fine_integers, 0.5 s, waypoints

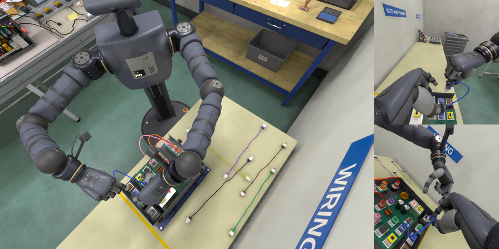R 616 -185 251, 22 21 -95, 65 70 30, 0, tips 16 38 124, 17 54 125, 7 45 63, -10 43 56, -22 42 51. L 634 -120 268, -45 -53 -72, -74 67 -4, 32, tips 14 -14 124, 15 -79 126, 6 -43 74, -10 -40 66, -21 -39 59. Base. Camera 762 62 862, -44 6 -90, 30 95 -8
61616,-18467,25091,10881,27801,4171,0,1585,3827,12371,1747,5353,12504,670,4478,6291,-999,4341,5568,-2184,4195,5102,63412,-12026,26831,9616,-22182,4409,3182,1440,-1440,12426,1454,-7896,12568,580,-4348,7390,-975,-4039,6569,-2104,-3924,5929,0,0,0

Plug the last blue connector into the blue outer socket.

62523,-19243,22738,12780,27721,2559,0,1631,4755,12072,1871,4313,12100,669,4455,6261,-1011,4370,5545,-2138,4163,5151,61975,-8026,26009,9356,-25572,2804,3171,1447,-1449,12428,1450,-7882,12567,575,-4310,7340,-981,-4042,6550,-2160,-3927,5910,1,0,3
